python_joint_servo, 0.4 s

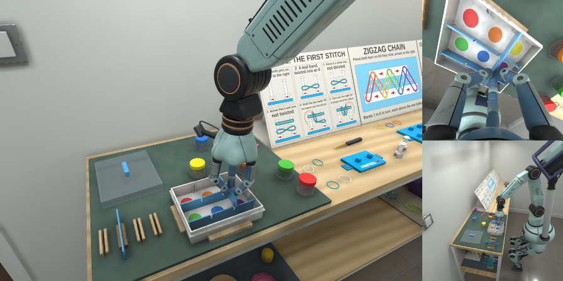R joints -20 3 127 -3 39 111, 322 128 73, 2 4 -100, 1 -100 -4, 0, tips 0 -9 147, 6 5 145, -5 4 146. Torso joints 161. Base. Camera -40 334 440, 79 -35 -51, -41 -91 0
arm.servo_j([-0.344, 0.045, 2.209, -0.046, 0.675, 1.931])
arm.gripper.move(0.000)
arm.move_thumb(0.000, -0.009, 0.147)
arm.move_index(0.006, 0.005, 0.145)
arm.move_middle(-0.005, 0.004, 0.146)
torso.move(0.161)
base.move(0.000, 0.000, 0.000)

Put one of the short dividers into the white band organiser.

arm.servo_j([-0.333, 0.063, 2.219, -0.028, 0.639, 1.907])
arm.move_thumb(0.000, 0.005, 0.139)
arm.move_index(-0.008, -0.004, 0.136)
arm.move_middle(0.009, -0.005, 0.136)
